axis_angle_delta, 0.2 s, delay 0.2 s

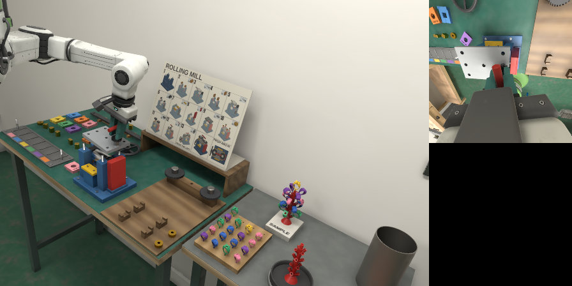R 694 51 221, -4 24 -97, 29 -93 -24, 17. Base. Camera 179 -851 741, 66 59 -46, 71 -70 12

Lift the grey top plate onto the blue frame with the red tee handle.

position: -0.2 0.0 0.4; rotation: 0.93 0.36 -0.02 1.8; gripper: 0.0
base: 0.0 0.0 0.0
